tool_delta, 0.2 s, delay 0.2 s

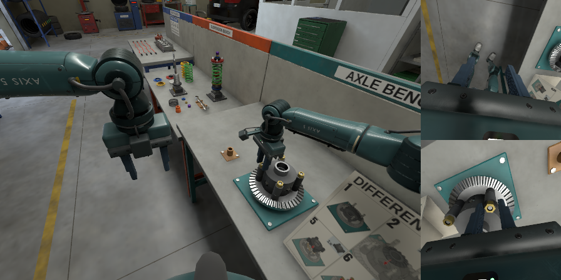R 184 480 448, 0 100 0, -29 0 96, 28. L -132 309 272, 0 100 0, 93 0 36, 58. Base. Camera 618, 0 64 77, 100 0 0

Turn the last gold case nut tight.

R504496450500500500500
